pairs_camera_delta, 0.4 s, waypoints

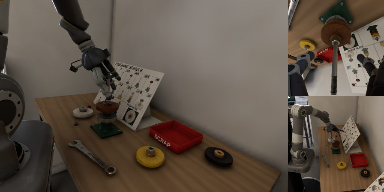R -139 -27 693, 42 86 28, -5 -29 96, 118, tips 0 -71 176, 30 125 157, 0 70 178, -30 125 157. Camera 374, 11 -95 -28

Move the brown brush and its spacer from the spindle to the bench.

position x=-22 y=+66 z=+19 rotation rx=+0.0 ry=+2.1 rz=-1.3 grip=+1 thumb thumb_x=+0 thumb_y=+0 thumb_z=+0 index index_x=+0 index_y=+0 index_z=+0 middle middle_x=+0 middle_y=-1 middle_z=+0 ring ring_x=+0 ring_y=+0 ring_z=+0
